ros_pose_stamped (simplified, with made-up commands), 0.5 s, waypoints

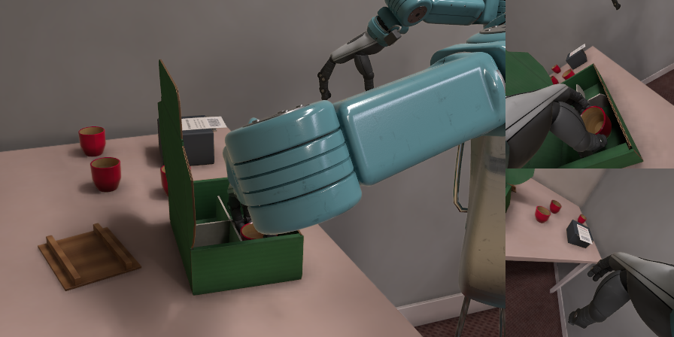R 490 -205 153, 0 0 -100, 99 11 0, 75, tips 15 1 124, 21 91 126, 4 92 126. L 413 227 50, -5 -15 -99, -88 47 -3, 50, tips 16 -14 124, 20 -80 125, 4 -79 125. Base. Camera -68 933 525, 53 -75 -39, -82 -57 0
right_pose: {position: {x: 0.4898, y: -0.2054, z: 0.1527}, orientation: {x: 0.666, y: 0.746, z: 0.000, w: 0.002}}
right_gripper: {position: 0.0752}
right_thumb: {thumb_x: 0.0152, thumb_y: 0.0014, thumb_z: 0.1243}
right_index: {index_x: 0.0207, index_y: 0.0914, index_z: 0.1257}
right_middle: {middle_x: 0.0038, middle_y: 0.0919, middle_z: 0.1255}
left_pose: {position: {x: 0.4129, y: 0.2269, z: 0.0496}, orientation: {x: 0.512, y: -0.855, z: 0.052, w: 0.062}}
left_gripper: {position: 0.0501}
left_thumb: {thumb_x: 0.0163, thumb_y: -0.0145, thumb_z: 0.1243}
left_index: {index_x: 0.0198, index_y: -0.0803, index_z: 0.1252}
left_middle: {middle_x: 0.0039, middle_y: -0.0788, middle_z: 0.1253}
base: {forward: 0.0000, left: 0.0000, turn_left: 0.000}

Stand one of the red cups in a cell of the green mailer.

right_thumb: {thumb_x: 0.0153, thumb_y: 0.0014, thumb_z: 0.1243}
right_index: {index_x: 0.0207, index_y: 0.0916, index_z: 0.1257}
right_middle: {middle_x: 0.0037, middle_y: 0.0917, middle_z: 0.1256}
left_pose: {position: {x: 0.4129, y: 0.2270, z: 0.0494}, orientation: {x: 0.513, y: -0.855, z: 0.052, w: 0.062}}
left_gripper: {position: 0.0580}
left_thumb: {thumb_x: 0.0158, thumb_y: -0.0108, thumb_z: 0.1244}
left_index: {index_x: 0.0209, index_y: -0.0850, index_z: 0.1254}
left_middle: {middle_x: 0.0040, middle_y: -0.0834, middle_z: 0.1255}
